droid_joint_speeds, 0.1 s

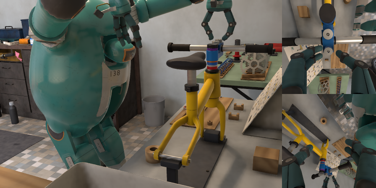R joints 101 64 -38 144 114 -94 -36, 260 -100 402, 16 22 -96, -81 59 -1, 84, tips 0 -52 145, 12 50 147, -12 50 147. L joints 104 62 -63 98 -75 103 -121, 467 173 387, 0 0 -100, -100 5 0, 34, tips 0 26 145, 12 -25 146, -12 -24 146. Torso joints 463. Base. Camera 743 -920 522, -47 83 -30, 88 47 -6

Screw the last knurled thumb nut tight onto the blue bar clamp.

[-0.02, 0.01, 0.00, 0.02, 0.00, 0.01, 0.01, 0.33, 0.000, 0.000, 0.000, 0.000, 0.000, 0.000, 0.000, 0.000, 0.000, 0.37, 0.23, -0.30, 0.09, 0.33, -0.07, -0.07, 0.64, 0.000, 0.070, 0.000, 0.000, -0.072, 0.000, 0.000, -0.071, 0.000, 0.004, 0.000, 0.000, 0.00]
